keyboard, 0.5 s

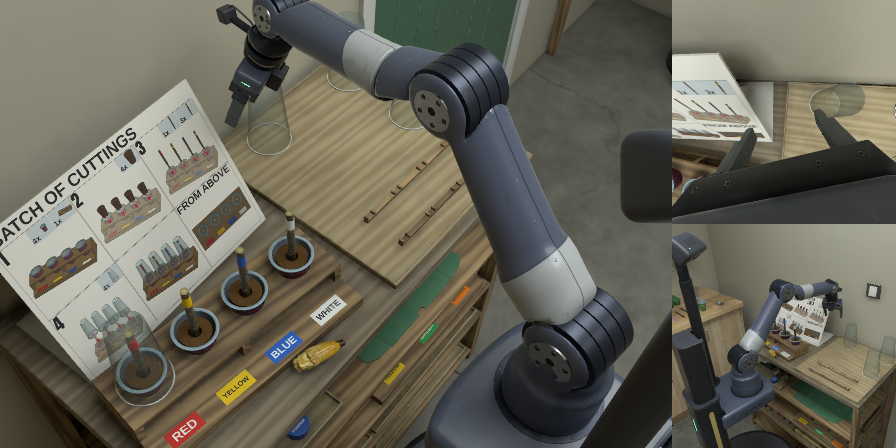R -150 923 977, -34 93 14, 34 -2 94, 85. Base. Camera 1139, 1 79 61, 100 -1 0

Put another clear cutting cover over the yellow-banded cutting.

> d28 f17 w97 e14 j2
